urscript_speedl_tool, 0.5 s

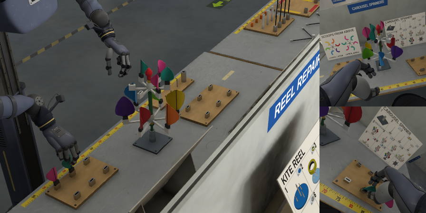R -357 1052 1294, 0 100 0, 83 0 -56, 16, tips 15 31 125, 23 63 126, 6 62 125, -10 40 66, -21 39 60. L -215 929 1659, -17 91 -39, -92 0 40, 33, tips 15 -23 125, 23 -70 125, 6 -71 125, -10 -41 66, -22 -39 60. Base. Camera 1139, -3 55 83, 100 5 0

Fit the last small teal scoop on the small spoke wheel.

speedl(in_tool([0.000, 0.000, 0.011, 0.00, 0.00, 0.01]), a=5) # right
rq_move(236) # right
set_thumb([0.000, 0.011, 0.002]) # right
set_index([0.000, -0.010, 0.000]) # right
set_middle([0.000, -0.009, -0.001]) # right
set_ring([0.000, 0.000, 0.000]) # right
set_little([0.000, 0.000, 0.000]) # right
speedl(in_tool([0.000, 0.000, 0.000, 0.00, 0.00, 0.00]), a=5) # left
rq_move(168) # left
set_thumb([0.000, 0.000, 0.000]) # left
set_index([0.000, 0.000, 0.000]) # left
set_middle([0.000, 0.000, 0.000]) # left
set_ring([0.000, 0.000, 0.000]) # left
set_little([0.000, 0.000, 0.000]) # left
set_base([0.000, 0.000, 0.000])
